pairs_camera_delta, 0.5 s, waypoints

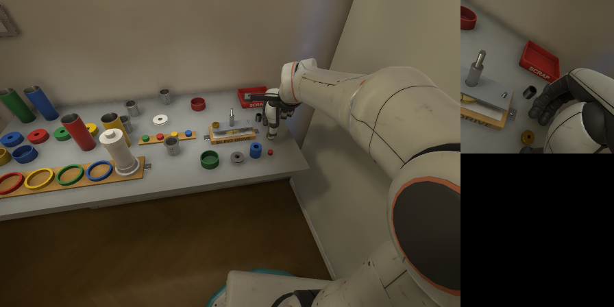R 139 -89 767, 0 66 75, 3 -75 66, 48, tips 21 31 176, 34 100 177, 9 99 178, -14 59 86, -31 56 78. Base. Camera 556, 0 -67 -74

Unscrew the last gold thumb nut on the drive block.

position x=-97 y=-58 z=-64 rotation rx=-0.2 ry=-1.8 rz=-1.6 thumb thumb_x=+0 thumb_y=+1 thumb_z=+0 index index_x=+0 index_y=+1 index_z=+0 middle middle_x=+0 middle_y=+2 middle_z=+0 ring ring_x=+0 ring_y=-2 ring_z=+9 little little_x=+1 little_y=-1 little_z=+6 | base forward=+0 left=+0 turn_left=+0.0
